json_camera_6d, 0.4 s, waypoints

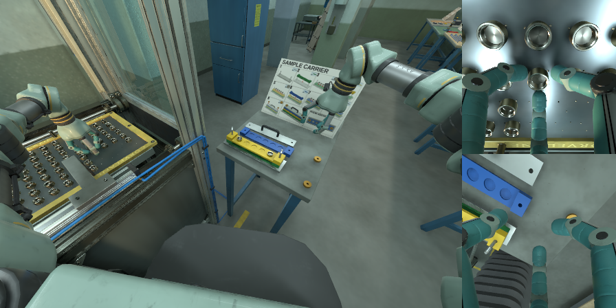R 331 -110 608, -12 61 78, 79 54 -30, 48, tips 0 -47 147, 21 12 146, -21 13 146. L -598 -18 669, 0 68 74, 11 -73 67, 31, tips 0 24 146, 21 -11 146, -20 -11 146. Base. Head 8 47. Camera 532, 0 -68 -74
{"right": {"position": [0.331, -0.110, 0.608], "rotation": [0.604, -0.580, 0.547, 0.788, 0.538, -0.300], "gripper": 0.048, "thumb": [0.000, -0.047, 0.147], "index": [0.021, 0.012, 0.146], "middle": [-0.021, 0.013, 0.146]}, "left": {"position": [-0.598, -0.018, 0.669], "rotation": [-0.994, -0.083, 0.074, 0.111, -0.733, 0.672], "gripper": 0.031, "thumb": [0.000, 0.024, 0.146], "index": [0.021, -0.011, 0.146], "middle": [-0.020, -0.011, 0.146]}, "base": [0.000, 0.000, 0.000], "head": [0.140, 0.821]}

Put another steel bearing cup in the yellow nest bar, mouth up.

{"right": {"position": [0.331, -0.110, 0.608], "rotation": [0.604, -0.580, 0.547, 0.788, 0.538, -0.300], "gripper": 0.048, "thumb": [0.000, -0.047, 0.147], "index": [0.021, 0.012, 0.146], "middle": [-0.021, 0.013, 0.146]}, "left": {"position": [-0.596, -0.018, 0.668], "rotation": [-0.994, -0.083, 0.074, 0.111, -0.733, 0.671], "gripper": 0.027, "thumb": [0.000, 0.020, 0.147], "index": [0.018, -0.009, 0.147], "middle": [-0.017, -0.009, 0.147]}, "base": [0.000, 0.000, 0.000], "head": [0.138, 0.821]}
